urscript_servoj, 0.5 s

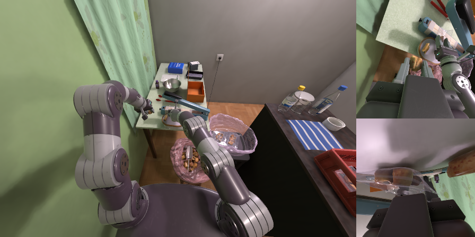R joints -28 79 -4 55 83 -16 108, 723 98 805, 80 11 -59, -15 99 -1, 41. L joints 12 20 19 92 29 27 -21, 561 242 945, 44 -13 -89, 19 -95 24, 33. Torso joints 623. Base. Head 5 48. Camera 23 8 1497, 66 6 -75, 9 -100 0
servoj([-0.4961, 1.3730, -0.0673, 0.9584, 1.4506, -0.2876, 1.8933]) # right
rq_move(144) # right
servoj([0.2010, 0.3435, 0.3357, 1.6102, 0.5045, 0.4677, -0.3598]) # left
rq_move(164) # left
set_torso([0.623])
set_base([0.000, 0.000, 0.0000])
set_head([0.0868, 0.8380])

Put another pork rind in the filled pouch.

servoj([-0.5219, 1.0390, 0.2912, 1.0973, 0.7272, -0.4254, 2.5224]) # right
rq_move(146) # right
rq_move(168) # left
